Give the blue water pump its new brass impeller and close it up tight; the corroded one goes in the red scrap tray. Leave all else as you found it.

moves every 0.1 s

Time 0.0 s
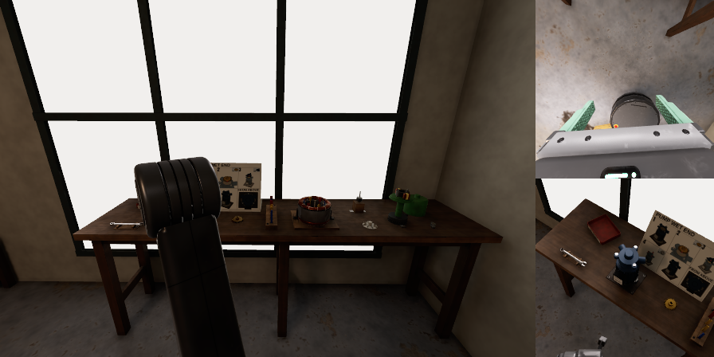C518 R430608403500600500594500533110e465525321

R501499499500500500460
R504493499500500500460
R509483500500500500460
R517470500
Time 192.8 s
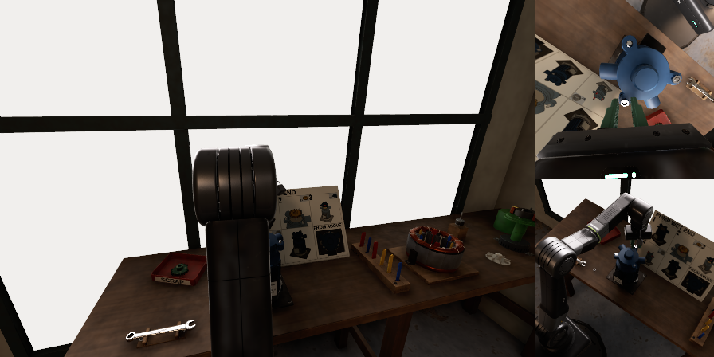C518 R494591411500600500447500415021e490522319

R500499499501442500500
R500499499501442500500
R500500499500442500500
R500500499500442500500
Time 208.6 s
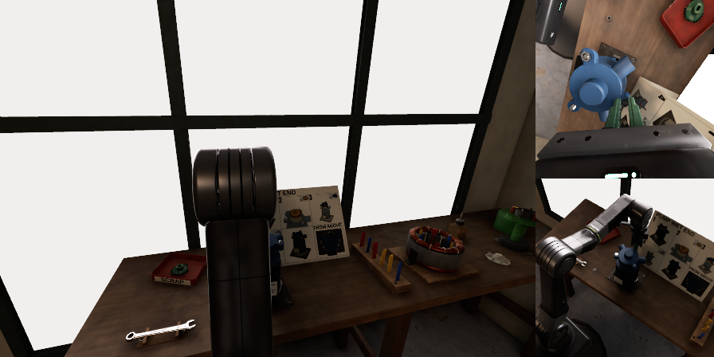C518 R494593411500600500442500582012e490522319

R500499499500558500500
R500499499500558500500
R500499499500558500500
R500499499500558500500
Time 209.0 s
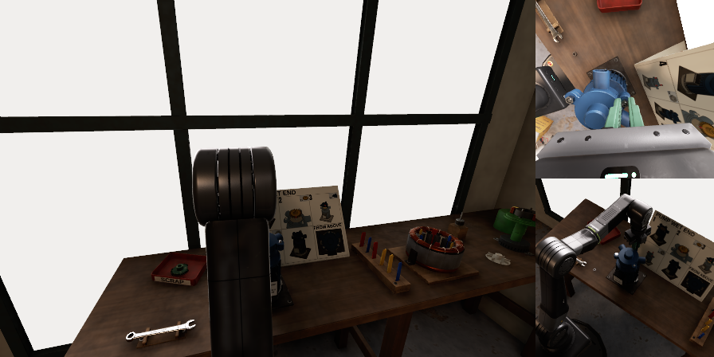C518 R494593411500600500525500597012e490522319

R500499499500558500500
R500499499500558501500
R500499499500558501500
R500499499500558500500
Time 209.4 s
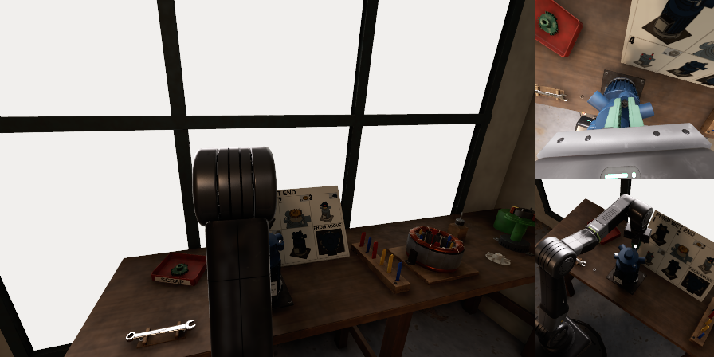C518 R494593411500600500590500543012e490522319

R500499500500558500500
R500499500500559500500
R500499500500559500500
R500499500500558500500
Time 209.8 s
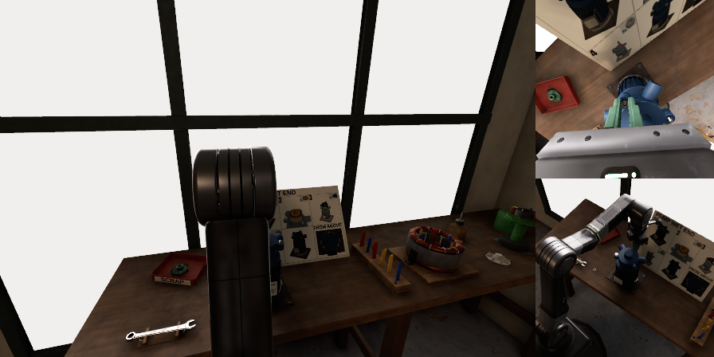C518 R494593411500600500591500458012e490522319

R500499500500558500500
R500499500500558500500
R500499499501558500500
R501499499501558500500
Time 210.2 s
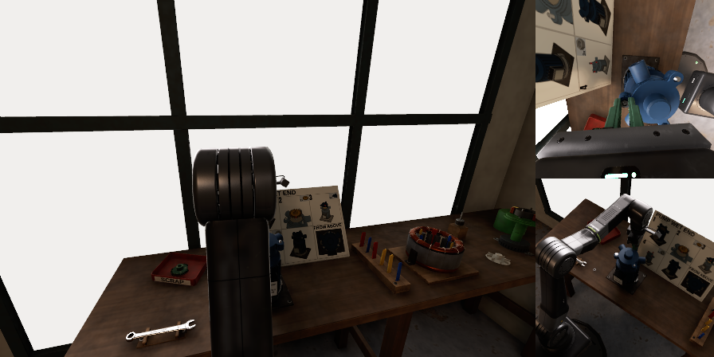C518 R494593411500600500527500404012e490522319

R501499499500558500500
R501499499500558500500
R501499499500558500500
R500499499500558500500
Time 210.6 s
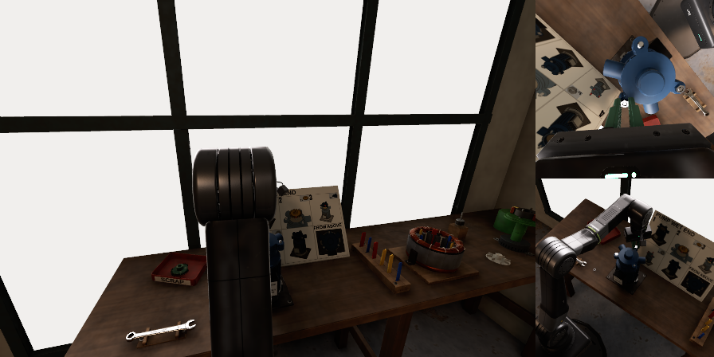C518 R494593411500600500453500412012e490522319

R500499499500545500500
R500499499500522500500
R501499499500506500500
hold
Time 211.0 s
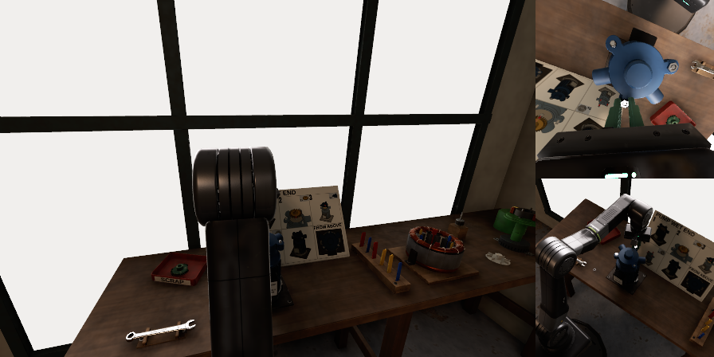C518 R494593411500600500421500438012e490522319

hold
R500499499500500500510
R500499499500500500509
hold
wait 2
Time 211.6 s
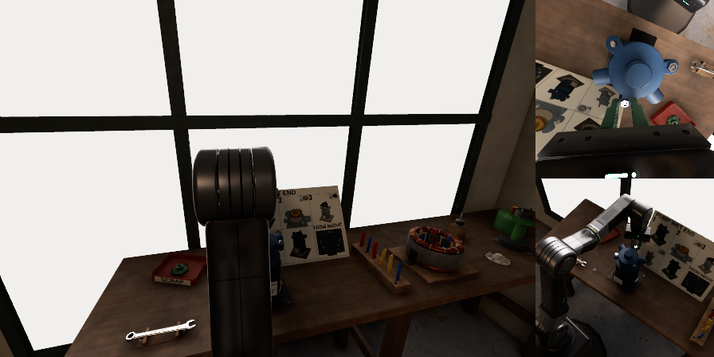C518 R494593411500600500421500439021e490522319

hold
R500499499500487500500
R500499499500464500500
R500500499500447500500
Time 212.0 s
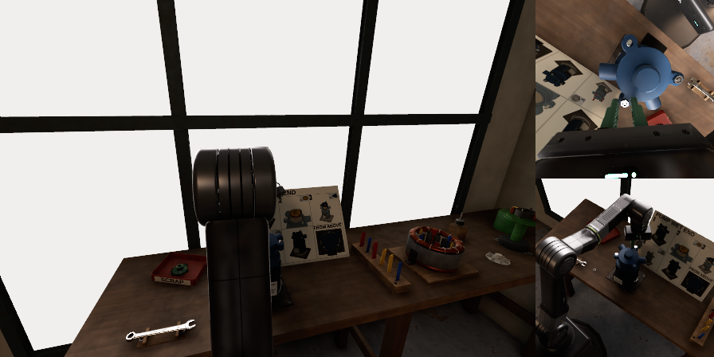C518 R494593411500600500447500415021e490522319

R500500499500442500500
R500499499500442500500
R500499499501442500500
R500499499501442500500
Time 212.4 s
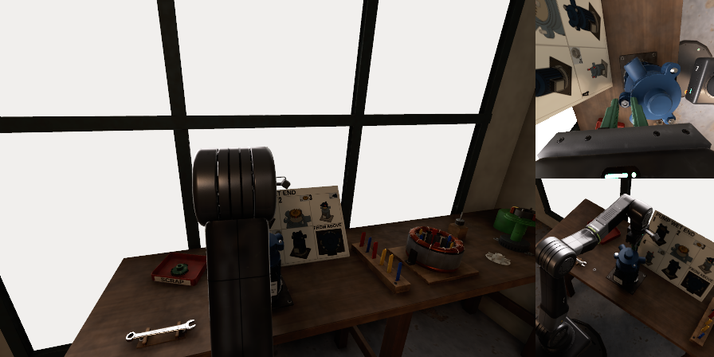C518 R494593411500600501531501405021e490522319

R501499499500442500500
R501499499500442500500
R500499499500442500500
R500499499500442500500
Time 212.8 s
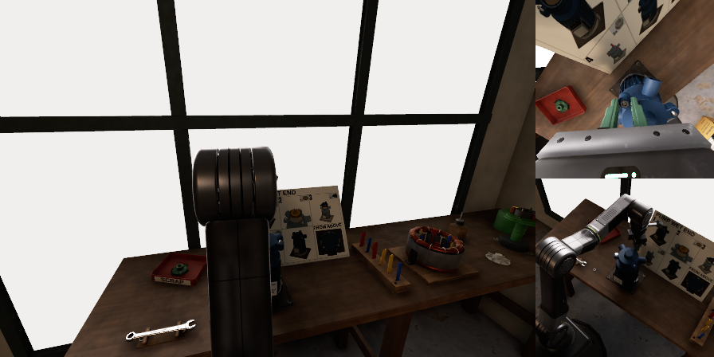C518 R494593411500600500593500463021e490522319

R500499499500442500500
R500499499500442500500
R500499499500442499500
R500500499500442499500
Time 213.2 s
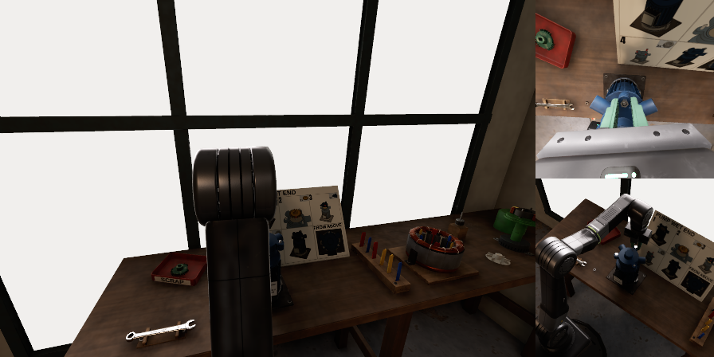C518 R494592411500600500588500547021e490522319

R500500499500441500500
R500499499500441500500
R500499499501442500500
R500499499500442500500
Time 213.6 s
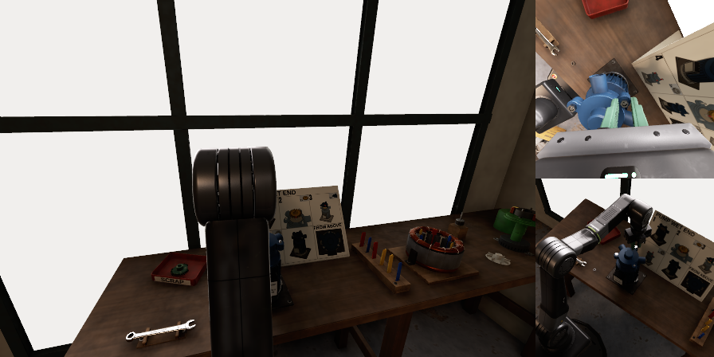C518 R494593411500600500520500598021e490522319

R500499499500442500500
R500499499500442500500
R500499499500442500500
R500499499500442500500
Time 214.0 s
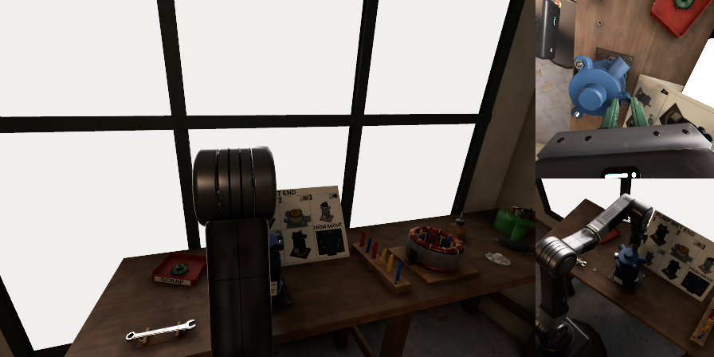C518 R494592411500600500438500579021e490522319

R500500499501442500500
R500499499501455500479
R500499499500478500500
hold
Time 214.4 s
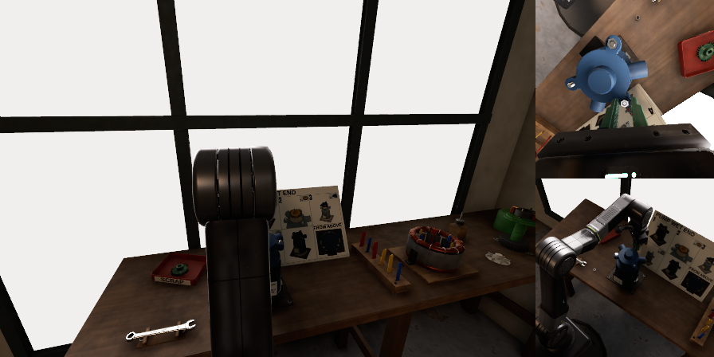C518 R494592411500600500407500537021e490522319

hold
hold
R500499499
R500499499500513500500
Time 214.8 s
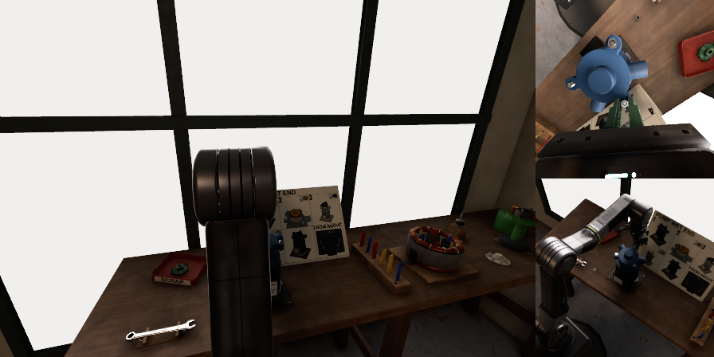C518 R494592411500600500407500538012e490522319

R500499499500536500500
R500499499500553500500
R500499499500558500500
R500499499500559500500
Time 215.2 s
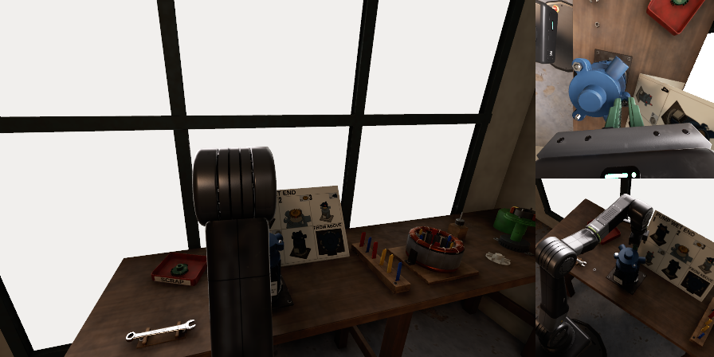C518 R494592411500600500462500592012e490522319

R500499499500559500500
R500499499500559500500
R500499499500559500500
R500499499500559500500
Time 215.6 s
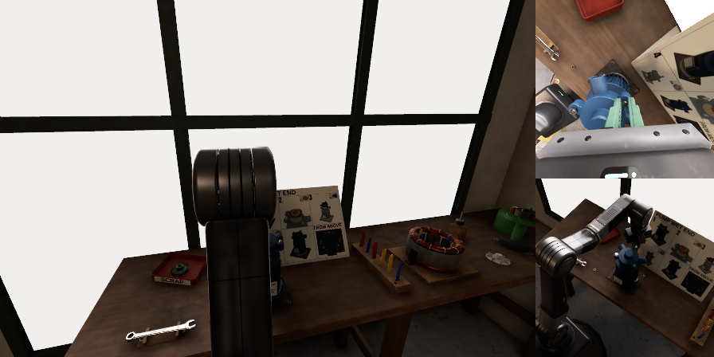C518 R494593411500600500537500593012e490522319

R500499499500559500500
R500499499500559500500
R500499499500559500500
R500499499500559500500
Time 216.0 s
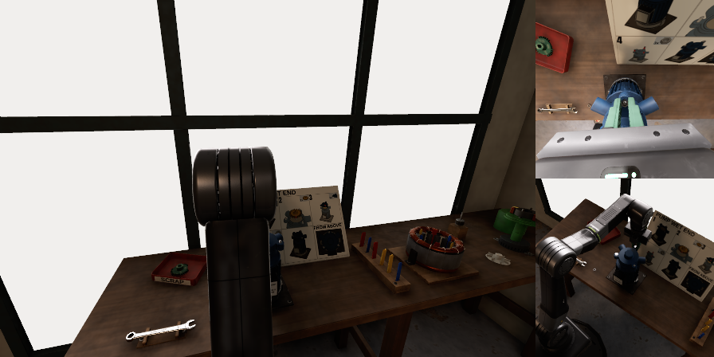C518 R494593411500600500598500519012e490522319

R500499499500559500500
R500499500500559500500
R500499500500559500500
R500499499500559500500
